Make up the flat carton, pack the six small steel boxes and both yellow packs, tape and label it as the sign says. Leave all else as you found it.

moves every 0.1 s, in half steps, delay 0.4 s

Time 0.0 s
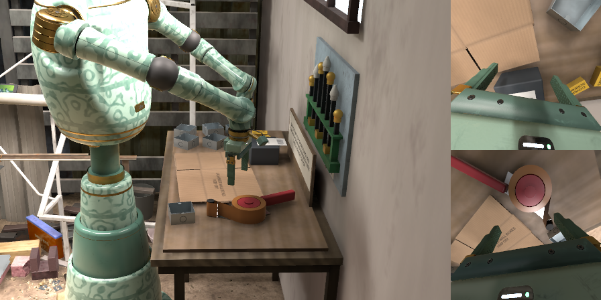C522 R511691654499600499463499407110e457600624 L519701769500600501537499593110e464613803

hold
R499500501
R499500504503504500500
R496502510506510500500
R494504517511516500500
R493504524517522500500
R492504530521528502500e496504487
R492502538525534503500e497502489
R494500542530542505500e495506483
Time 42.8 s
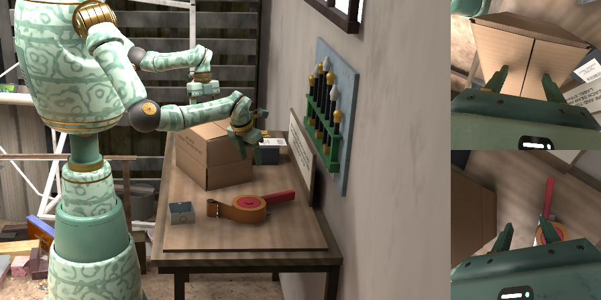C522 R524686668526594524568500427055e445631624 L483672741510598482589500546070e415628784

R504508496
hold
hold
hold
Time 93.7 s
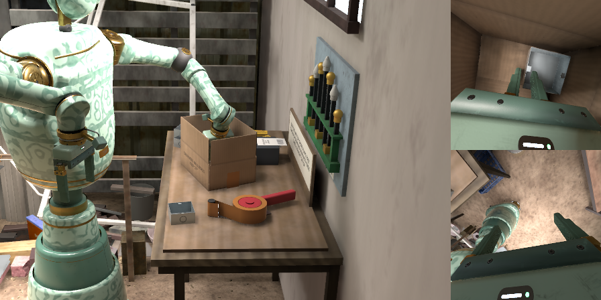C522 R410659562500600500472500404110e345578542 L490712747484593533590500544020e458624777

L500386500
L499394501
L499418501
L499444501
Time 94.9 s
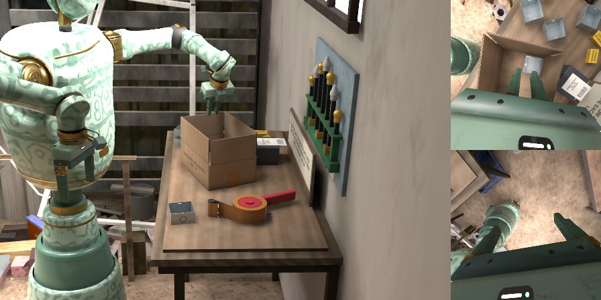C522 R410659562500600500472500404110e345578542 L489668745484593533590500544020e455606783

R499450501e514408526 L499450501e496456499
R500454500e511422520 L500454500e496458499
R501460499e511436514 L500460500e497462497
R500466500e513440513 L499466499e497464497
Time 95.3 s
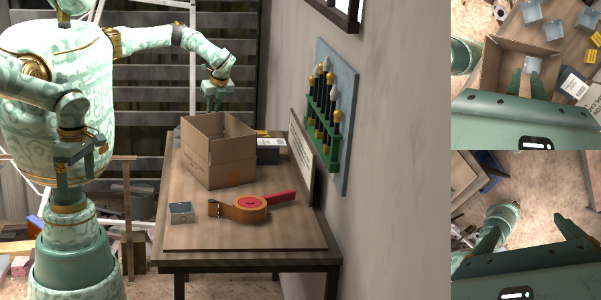C522 R410655562500600500472500404110e348564545 L489664745484593533590500544020e454600783

R500476500e517446509 L499476499e499468496
Re518464505 L500490500e500480497
R500498500
hold
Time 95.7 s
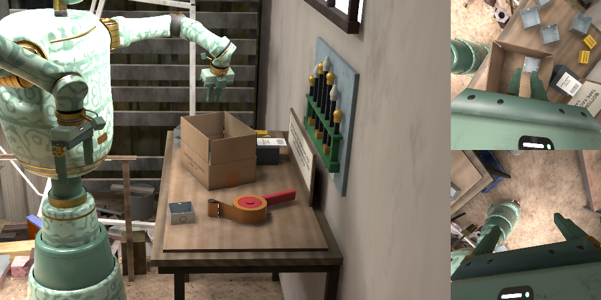C522 R410646562500600500472500404110e350552548 L489655745484593533590500544020e454593783

hold
hold
L494508520496496496500
L488520542493490490500
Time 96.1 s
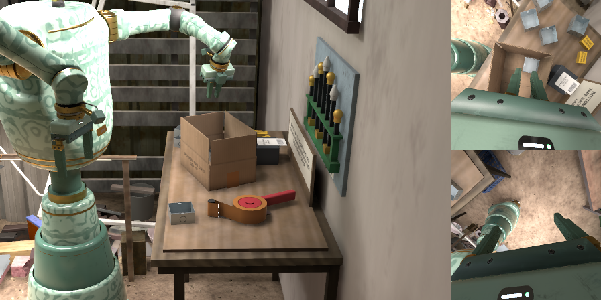C522 R410643562500600500472500404110e353545549 L489653745483593533590500544020e454589782

L479534568488486484500
L478544583483482483524
L479556587482480481500
L485568582481478480500
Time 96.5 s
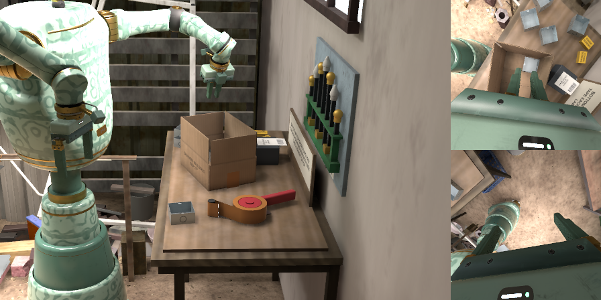C522 R410643561500600500472500404110e353545549 L488654747485594531589499546020e449590786

L493580573479478481500
L499586565478480483500
L502590562478480483500
L502590562478478483500
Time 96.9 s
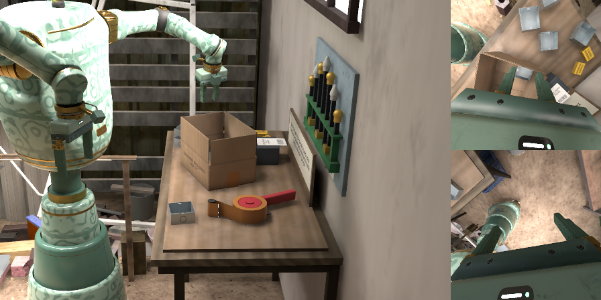C522 R410643562501600500472500404110e353545549 L484665765494598518581495558044e431592799

L502588559479478484500
L502582554480480486500
L502564542483484488500
L501542530489490491500
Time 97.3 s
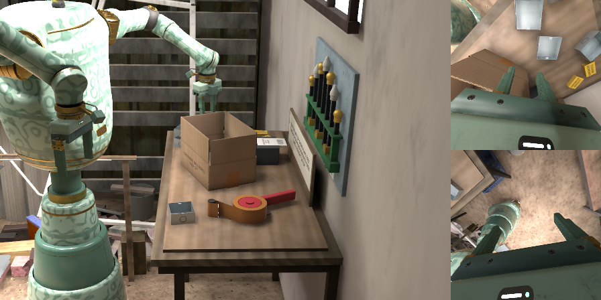C522 R410643562501600500472500404110e353545549 L484684779504600502570496571044e424592802

L500522514
L500506503499498499500
hold
hold
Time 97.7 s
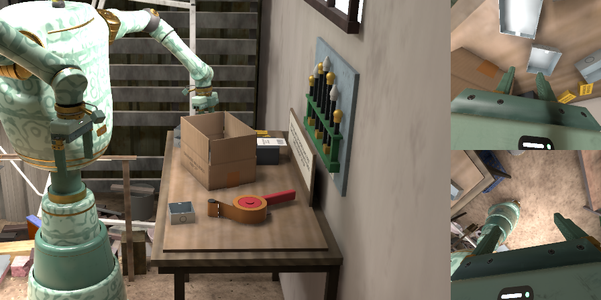C522 R410643562500600500472500404110e353545549 L484699790513599491561499579044e425594802

hold
L500500500
L500510500
L503530500
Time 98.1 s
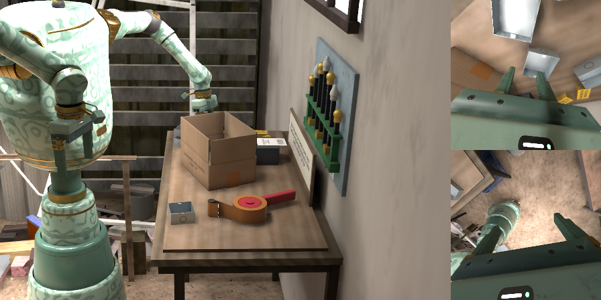C522 R410643562500600500472500404110e353545549 L484701791515598489559500580044e425595802

L503548500500498500500
L503558500
L500556500
L500544500e524526482
L499528501501500499460e520512486
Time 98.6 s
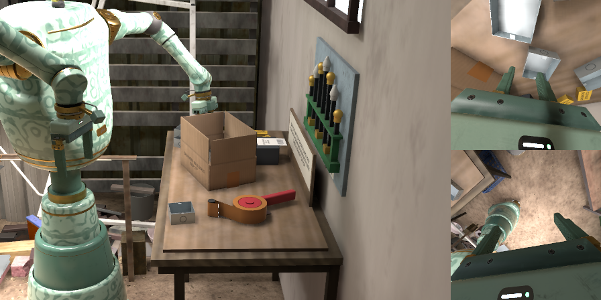C522 R410643562501600500472500404110e353544549 L484704792515598489559500580044e427597801

L500512500501500499460e510504493
L500502500500500500462
hold
hold
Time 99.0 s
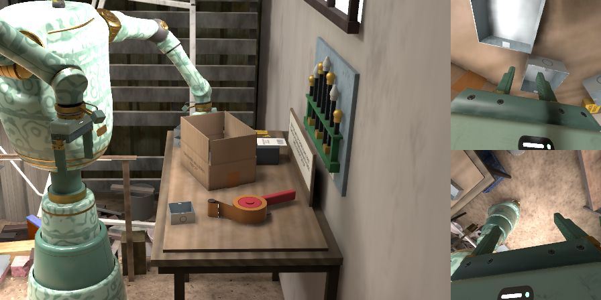C522 R410643562500600500472500404110e353544549 L484717791515598489559500581044e434604796

hold
hold
hold
L500486500
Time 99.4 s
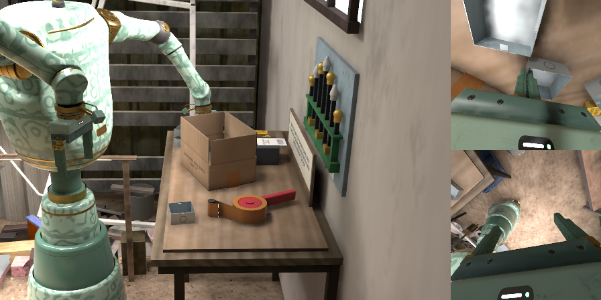C522 R410643562500600500472500404110e353544549 L484718792515598489559500581002e435604795

L500464500
L501434496500502500500
L500408489500506500500
L502394482500510500500
L505388476500512500500
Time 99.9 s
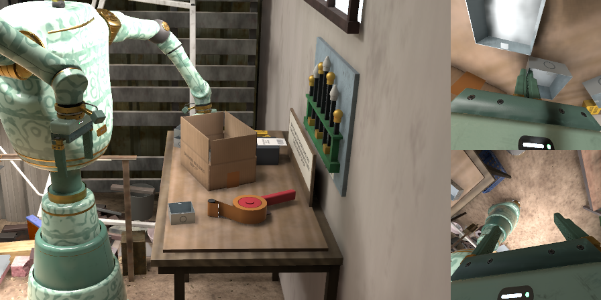C522 R410643562500600500472500404110e353544549 L485714792515598489559500581002e433602797

L505386473500514500500
L506386472499514501500
L508392465499516501500
L511398451499516501500
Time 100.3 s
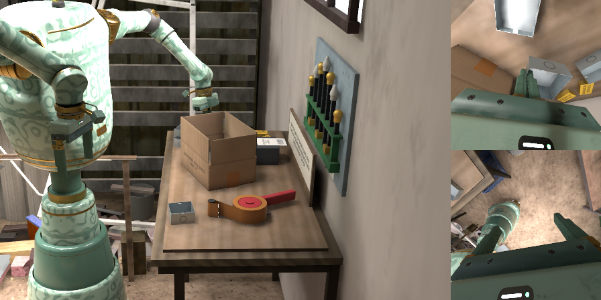C522 R410643562500600500472500404110e353544549 L485693788515598488564499577002e422592803

L517418431500516500500
L521446410501518501500
L526474394499518501500
L527492387499516501500
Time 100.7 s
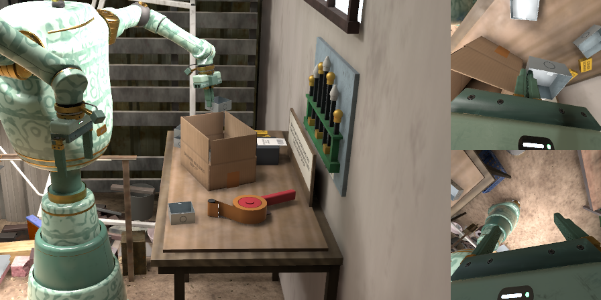C522 R410643562500600500472500404110e353544549 L487669780514598487572500570002e415588805

L527502387500514500500
L527502387500514500500
L527502387499514499500e576514457
L529504389499514499500e579508449
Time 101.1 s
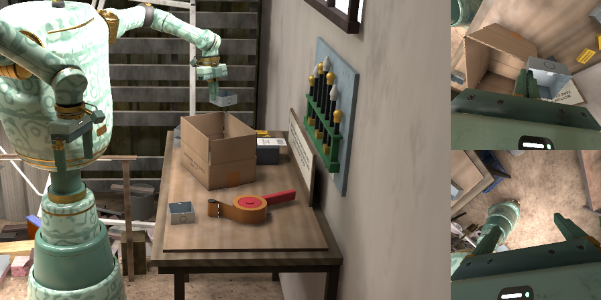C522 R410643562500600500472500404110e353544549 L492662762512598485579500562002e422589803

L529504392499514499500
L530506396500512500500
L525506411500510500500
L518504435499508499500
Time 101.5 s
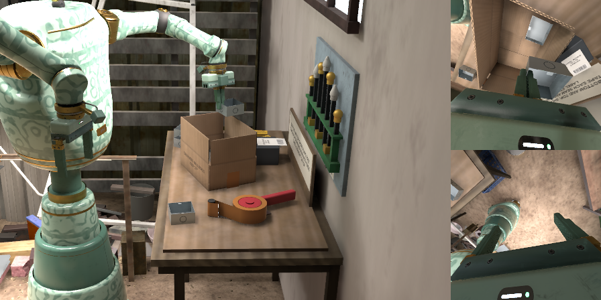C522 R410643562501600500472500404110e353544549 L498663734510598484586500552002e442594792

L510500465
L504500487499502499500
hold
hold
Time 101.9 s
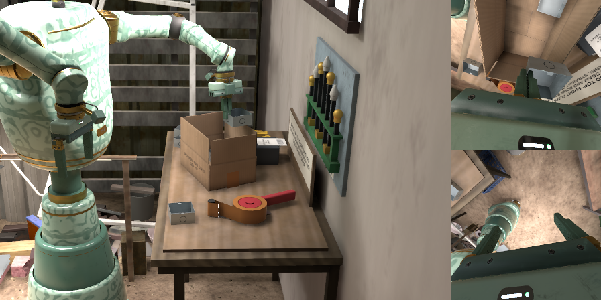C522 R410643561500600500472500404110e353544549 L504665715508598483589500545002e455596780

hold
L500520500
L499548499
L499576499
L500596500500502500500
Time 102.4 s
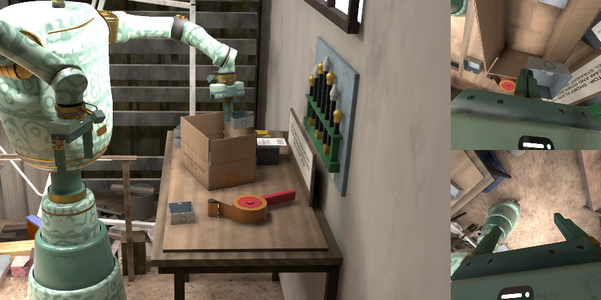C522 R410643562500600500472500404110e353545549 L504665713509598483590500544002e456596779

L499608499
L499612499e506548472
L503610497500500497500e509546466
L510604496
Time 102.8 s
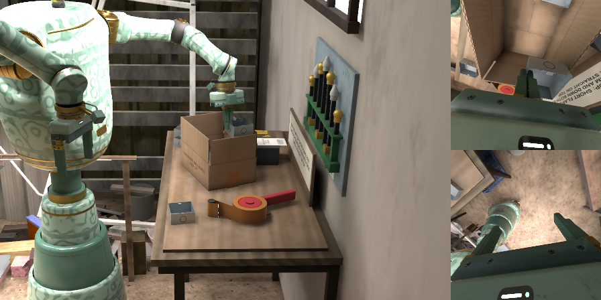C522 R410643562500600500472500404110e353545549 L504677713508598483590500544002e457603776

L509586497
L506566500
L504544501
L503530500500500500518
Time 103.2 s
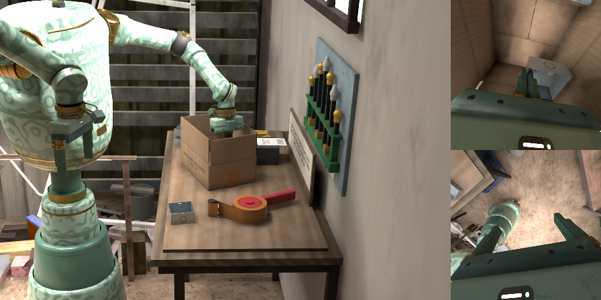C522 R410643562501600500472500404110e353544549 L505698712508598483590500543002e458611771

L500516500
hold
hold
L500494500
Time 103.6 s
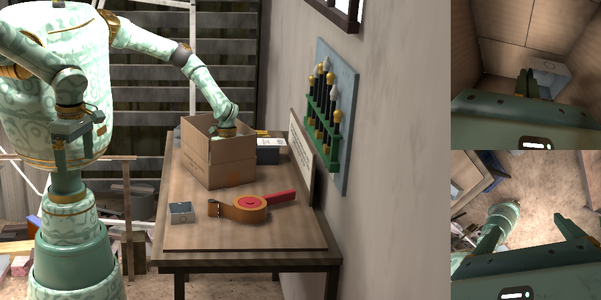C522 R410643562500600500472500404110e353545549 L506714712508598483590500543002e459619764

L500476500
L497452500
L491422503
L487402504
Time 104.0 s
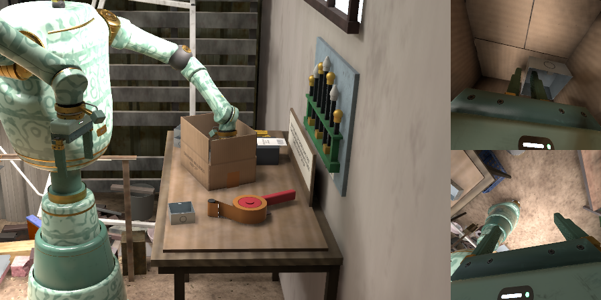C522 R410643562500600500472500404110e353545549 L506716712508598483590500543020e459621763

L487392504
L493388501
L496386499500502500500e497442525
L494390491501508501500
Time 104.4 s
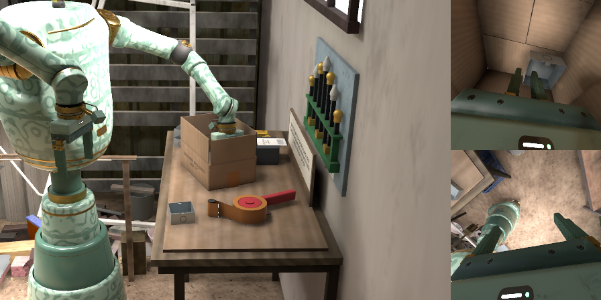C522 R410643562500600500472500404110e353545549 L505703712509598483590500543020e458612770

L481410466504524501500
L463436436504544501500
L452462413506558500500
L448482403507566502500
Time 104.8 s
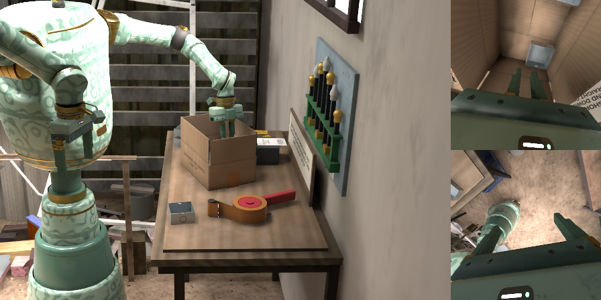C522 R410643562500600500472500404110e353544549 L504679712509598483591499542020e457601776

L446502402507570502500
L446516404504572501524
L449540413501572501500
L452560421499570501500
